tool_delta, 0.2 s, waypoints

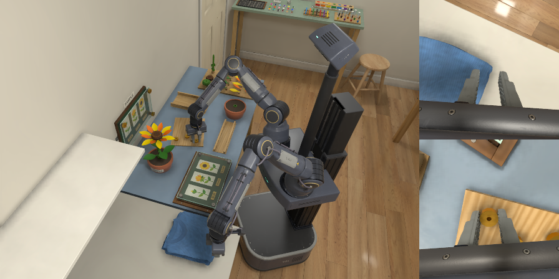R -48 1307 1250, 0 100 0, -95 0 -32, 26. L 57 1205 542, 0 100 0, 1 0 -100, 28. Base. Camera 1335, 2 72 69, 100 -2 0

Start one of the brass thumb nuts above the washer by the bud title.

R510502470500500495474 L500500500 B500500500
